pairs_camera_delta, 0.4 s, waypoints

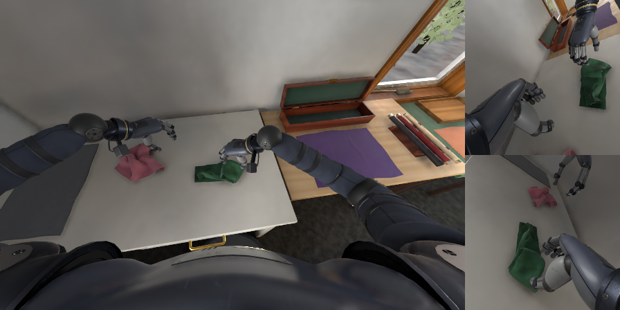R 4 34 630, -1 54 84, -93 -31 20, 60, tips 15 9 125, 21 84 126, 4 84 125, -13 84 122, -28 86 109. L -250 -46 579, 12 43 90, -69 68 -23, 50, tips 15 -14 124, 21 -79 125, 4 -79 125, -12 -79 122, -28 -82 109. Base. Head 0 57. Camera 1437, 0 -54 -84

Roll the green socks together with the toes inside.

R: position x=+10 y=+2 z=-2 rotation rx=+1.0 ry=-1.5 rz=+3.2 grip=+1 thumb thumb_x=+0 thumb_y=+0 thumb_z=+0 index index_x=+0 index_y=+0 index_z=+0 middle middle_x=+0 middle_y=+0 middle_z=+0 ring ring_x=+0 ring_y=+0 ring_z=+0 little little_x=+0 little_y=+0 little_z=+0 | L: position x=+1 y=-1 z=+0 rotation rx=+0.0 ry=-0.1 rz=+0.0 grip=-1 thumb thumb_x=+0 thumb_y=+0 thumb_z=+0 index index_x=-1 index_y=+0 index_z=+0 middle middle_x=+0 middle_y=+0 middle_z=+0 ring ring_x=+0 ring_y=+0 ring_z=+0 little little_x=+0 little_y=+0 little_z=+0 | base forward=+0 left=+0 turn_left=+0.0 | head pan=+0.3 tilt=+0.0
